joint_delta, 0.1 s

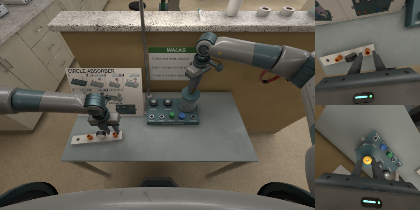R joints 80 37 -88 99 -99 87 24, 615 -190 201, 0 0 -100, -62 79 0, 31. L joints 71 51 -106 127 -120 74 -97, 420 240 76, 0 1 -100, 0 -100 -1, 39. Torso joints 835. Base. Head 0 55. Camera 128 0 750, 57 0 -82, 0 -100 0

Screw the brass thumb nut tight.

R485497522497491515872494 B500500500
